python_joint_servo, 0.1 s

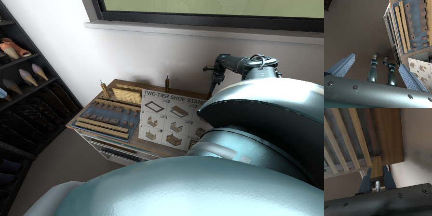R joints 63 79 -84 37 -77 74 -76, 319 -742 133, 0 0 -100, 53 -85 0, 23. L joints 121 28 -107 73 117 -97 42, 526 169 436, 0 0 -100, 0 -100 0, 110. Torso joints 422. Base. Head -42 47. Camera 88 -53 609, 51 -46 -73, -67 -74 0
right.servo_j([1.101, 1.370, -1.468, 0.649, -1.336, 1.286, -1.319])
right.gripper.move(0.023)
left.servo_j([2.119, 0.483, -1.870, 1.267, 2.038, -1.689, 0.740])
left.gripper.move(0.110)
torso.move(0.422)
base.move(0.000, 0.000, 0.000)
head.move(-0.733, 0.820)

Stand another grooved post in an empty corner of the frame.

right.servo_j([1.080, 1.356, -1.470, 0.631, -1.321, 1.270, -1.327])
right.gripper.move(0.000)
left.servo_j([2.119, 0.484, -1.870, 1.268, 2.038, -1.689, 0.740])
